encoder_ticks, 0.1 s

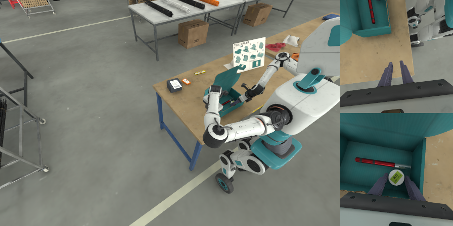R joints 90 23 -117 126 -130 77 -67, 387 -77 800, 40 0 -92, 1 -100 0, 62. L joints 125 78 -123 129 -79 80 -42, 337 294 926, 0 -14 -99, -100 0 0, 26. Torso joints 337. Base. Camera -32 857 1721, 53 -33 -78, -53 -85 -1
3073,2314,717,3485,567,2920,1282,62,3466,2936,649,3511,1153,2964,1567,26,337,0,0,2048

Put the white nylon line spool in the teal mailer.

3091,2311,721,3492,586,2922,1284,69,3465,2937,648,3511,1150,2962,1567,26,338,0,0,2048
